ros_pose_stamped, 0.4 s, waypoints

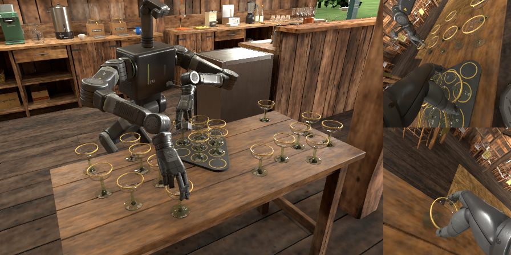R 656 -463 842, 0 0 -100, 92 -38 0, 80, tips 14 2 125, 24 99 126, 6 95 126, -10 40 63, -21 39 57. L 350 -95 854, 3 -1 -100, -42 91 -2, 96, tips 15 10 124, 24 -104 125, 6 -105 125, -10 -41 59, -22 -41 53. Base. Camera 1185 -998 1423, -59 68 -43, 76 64 -2
right_pose: {position: {x: 0.6561, y: -0.4630, z: 0.8425}, orientation: {x: -0.831, y: -0.556, z: -0.001, w: 0.000}}
right_gripper: {position: 0.0801}
right_thumb: {thumb_x: 0.0143, thumb_y: 0.0020, thumb_z: 0.1251}
right_index: {index_x: 0.0237, index_y: 0.0990, index_z: 0.1255}
right_middle: {middle_x: 0.0062, middle_y: 0.0952, middle_z: 0.1255}
right_ring: {ring_x: -0.0101, ring_y: 0.0405, ring_z: 0.0632}
right_little: {little_x: -0.0210, little_y: 0.0391, little_z: 0.0570}
left_pose: {position: {x: 0.3499, y: -0.0950, z: 0.8543}, orientation: {x: -0.216, y: 0.976, z: -0.007, w: 0.012}}
left_gripper: {position: 0.0960}
left_thumb: {thumb_x: 0.0150, thumb_y: 0.0095, thumb_z: 0.1235}
left_index: {index_x: 0.0238, index_y: -0.1038, index_z: 0.1248}
left_middle: {middle_x: 0.0062, middle_y: -0.1049, middle_z: 0.1254}
left_ring: {ring_x: -0.0100, ring_y: -0.0407, ring_z: 0.0588}
left_little: {little_x: -0.0220, little_y: -0.0408, little_z: 0.0528}
base: {forward: 0.0000, left: 0.0000, turn_left: 0.000}

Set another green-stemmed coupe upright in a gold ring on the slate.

right_pose: {position: {x: 0.6552, y: -0.4613, z: 0.8639}, orientation: {x: -0.832, y: -0.554, z: -0.001, w: 0.001}}
right_gripper: {position: 0.0646}
right_thumb: {thumb_x: 0.0183, thumb_y: 0.0450, thumb_z: 0.1191}
right_index: {index_x: 0.0217, index_y: 0.0721, index_z: 0.1265}
right_middle: {middle_x: 0.0060, middle_y: 0.0743, middle_z: 0.1235}
right_ring: {ring_x: -0.0101, ring_y: 0.0404, ring_z: 0.0596}
right_little: {little_x: -0.0207, little_y: 0.0391, little_z: 0.0536}
left_pose: {position: {x: 0.3552, y: -0.0817, z: 0.8885}, orientation: {x: -0.218, y: 0.976, z: -0.006, w: 0.012}}
left_thumb: {thumb_x: 0.0155, thumb_y: 0.0127, thumb_z: 0.1228}
left_index: {index_x: 0.0232, index_y: -0.1063, index_z: 0.1243}
left_middle: {middle_x: 0.0062, middle_y: -0.1066, middle_z: 0.1253}
left_ring: {ring_x: -0.0100, ring_y: -0.0404, ring_z: 0.0646}
left_little: {little_x: -0.0215, little_y: -0.0398, little_z: 0.0578}
